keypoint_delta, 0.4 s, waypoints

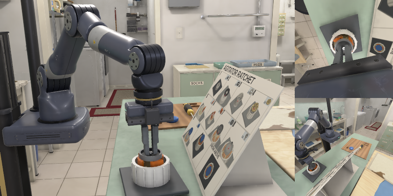R -1 297 693, 1 100 0, 98 -1 20, 9. Base. Camera 1269, -1 23 97, 100 3 0

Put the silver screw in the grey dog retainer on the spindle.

R499500500514500519488500482 B500500500
